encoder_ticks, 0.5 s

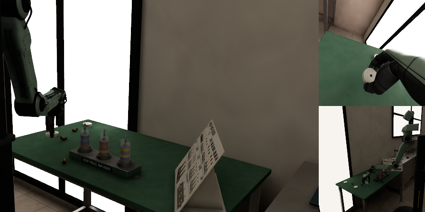R joints -15 16 75 17 -58 -30, 633 224 74, 0 0 -100, 77 64 0, 50, tips 20 20 149, 31 88 150, 8 89 150, -13 50 70. Torso joints 821. Base. Camera -893 -818 660, 94 27 -23, 29 -96 5
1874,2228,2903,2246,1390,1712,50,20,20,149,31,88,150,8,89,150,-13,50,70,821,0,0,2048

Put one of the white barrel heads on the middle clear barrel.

1880,2208,2985,2221,1338,1761,35,20,36,146,30,81,149,8,81,148,-14,51,67,821,0,0,2048
